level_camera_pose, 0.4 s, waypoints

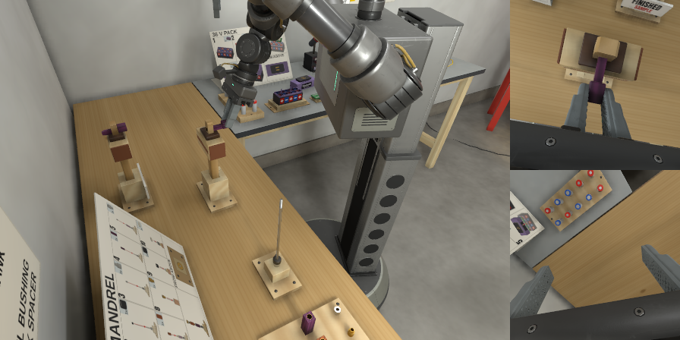R -142 282 1312, 0 100 0, 5 0 -100, 110. L -79 460 795, -37 91 -18, -44 0 90, 17. Base. Camera 724, 0 63 78, 100 0 0
R465570578500600500505500400110 L480615449463591482456500590017 B500500500

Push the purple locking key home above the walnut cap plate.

R464570578 L474615446463591482456500590000
